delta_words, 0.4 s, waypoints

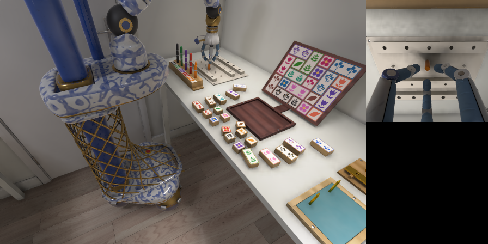R 148 440 1056, 0 100 0, 8 0 100, 34, tips 0 -25 147, 22 13 147, -21 12 146. Base. Camera 1312, -1 65 76, 100 2 0

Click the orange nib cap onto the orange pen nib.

R down 25 away 1 close 19t500504500i496497500m504498501
